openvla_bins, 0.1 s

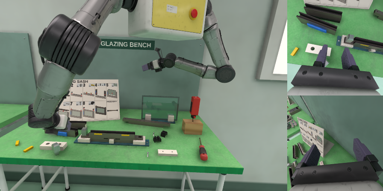R 33 -196 1060, -77 16 61, 59 -19 79, 94. L -367 141 681, -5 42 91, 100 4 4, 42. Base. Camera 455, 4 -96 -26

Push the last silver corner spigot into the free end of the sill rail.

128 128 128 128 128 128 255 125 130 125 127 142 131 115 128 128 128
